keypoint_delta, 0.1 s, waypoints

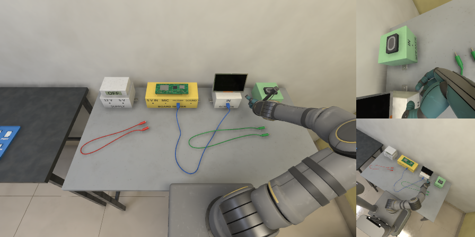R 335 605 551, -37 28 89, 58 82 -1, 16, tips 14 18 90, 14 58 92, 5 37 63. Base. Head 0 54. Camera 707, 0 81 59, 100 0 0

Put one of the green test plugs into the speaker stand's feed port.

R506500498540509513537497508t500504499i501494498m500500499 B500500500 E500498
